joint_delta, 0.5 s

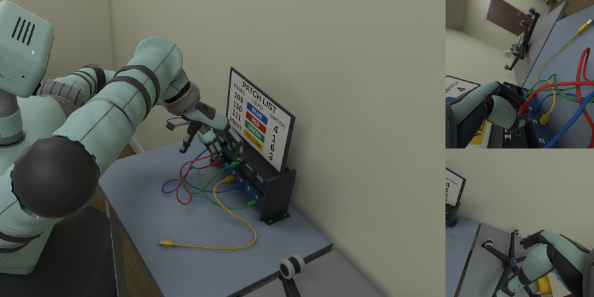R joints 138 48 -88 104 -109 98 -126, 405 0 1309, 0 0 -100, 100 0 0, 81, tips 13 -10 103, 18 89 104, 3 90 105. L joints -12 73 3 96 126 -46 -68, 411 475 930, 39 4 -92, -58 78 -21, 10, tips 13 -29 104, 19 -52 105, 5 -51 105. Torso joints 306. Base. Camera 420 -664 1824, 1 80 -61, 100 4 8

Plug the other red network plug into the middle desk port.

R500500500500500500500500 L562472466435509463474490t499488496i500504499m500508498 B500500500
